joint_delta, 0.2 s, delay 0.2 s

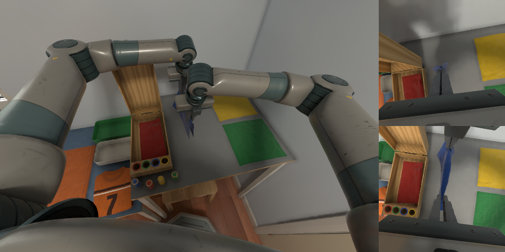R joints 82 11 -85 112 66 -90 77, 540 83 197, 27 15 -95, 39 -92 -4, 9. L joints 89 28 -92 93 -110 88 -92, 714 157 197, 28 15 -95, 39 -92 -3, 2. Torso joints 905. Base. Head 10 52. Camera 132 14 676, 60 11 -79, 17 -98 0

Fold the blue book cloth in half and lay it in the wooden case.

R483465510520491501556495 L509542486574502538523498 B500500500 E499500
